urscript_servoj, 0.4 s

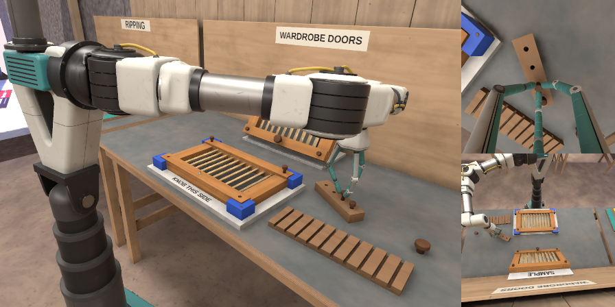R joints 89 78 -96 75 -89 80 -94, 501 -567 62, 0 0 -100, 0 -100 0, 13, tips 0 -12 201, 11 8 200, -11 8 201. Torso joints 319. Base. Camera -345 -696 549, 77 48 -42, 53 -85 0
servoj([1.5583, 1.3681, -1.6694, 1.3049, -1.5447, 1.3993, -1.6359])
rq_move(236)
set_thumb([0.000, -0.012, 0.201])
set_index([0.011, 0.008, 0.200])
set_middle([-0.011, 0.008, 0.201])
set_torso([0.319])
set_base([0.000, 0.000, 0.0000])

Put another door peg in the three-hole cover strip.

servoj([1.6611, 1.3873, -1.5897, 1.4011, -1.5727, 1.5786, -1.5576])
rq_move(255)
set_thumb([0.000, -0.002, 0.198])
set_index([0.004, 0.002, 0.198])
set_middle([-0.004, 0.002, 0.198])
